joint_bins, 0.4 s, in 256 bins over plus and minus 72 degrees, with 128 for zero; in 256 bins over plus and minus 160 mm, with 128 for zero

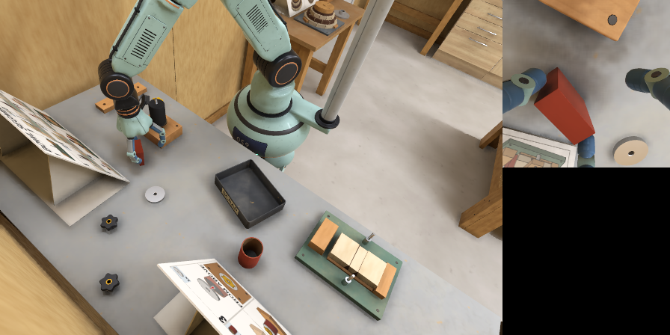R joints 30 27 111 8 43 -118, 358 -214 906, -10 9 -99, 15 99 7, 79, tips 0 -47 147, 40 23 146, -42 24 147. Torso joints 280. Base. Camera 757 289 1609, -59 -22 -77, -51 85 16

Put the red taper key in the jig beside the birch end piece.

128 128 128 128 128 128 120 128 136 128 128 128 128 136 123 128 128 128 128 128
